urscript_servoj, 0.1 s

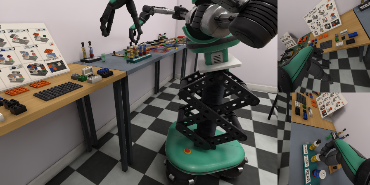R joints 128 60 -102 121 89 -58 27, 500 -111 936, -1 0 -100, 78 62 -1, 3, tips 15 38 124, 23 57 125, 7 56 126, -10 40 60, -21 40 55. L joints 120 114 -68 130 92 -89 27, 361 431 1021, -1 -1 -100, -98 -19 1, 96, tips 15 12 123, 21 -106 124, 4 -106 125, -13 -107 122, -28 -104 102. Torso joints 148. Base. Camera 139 951 1042, 29 -87 -41, -95 -30 -3
servoj([2.2368, 1.0396, -1.7776, 2.1137, 1.5593, -1.0078, 0.4631]) # right
rq_move(247) # right
set_thumb([0.015, 0.038, 0.124]) # right
set_index([0.023, 0.057, 0.125]) # right
set_middle([0.007, 0.056, 0.126]) # right
set_ring([-0.010, 0.040, 0.060]) # right
set_little([-0.021, 0.040, 0.055]) # right
servoj([2.0891, 1.9857, -1.1874, 2.2708, 1.6081, -1.5508, 0.4752]) # left
rq_move(0) # left
set_thumb([0.015, 0.012, 0.123]) # left
set_index([0.021, -0.106, 0.124]) # left
set_middle([0.004, -0.106, 0.125]) # left
set_ring([-0.013, -0.107, 0.122]) # left
set_little([-0.028, -0.104, 0.102]) # left
set_torso([0.148])
set_base([0.000, 0.000, 0.0000])

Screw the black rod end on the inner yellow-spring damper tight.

servoj([2.3140, 0.9471, -1.8342, 2.1890, 1.3113, -1.1943, 1.1076]) # right
rq_move(255) # right
set_thumb([0.017, 0.054, 0.118]) # right
set_index([0.022, 0.050, 0.122]) # right
set_middle([0.006, 0.048, 0.122]) # right
set_ring([-0.010, 0.041, 0.059]) # right
set_little([-0.021, 0.040, 0.054]) # right
set_base([0.000, 0.000, 0.0001])
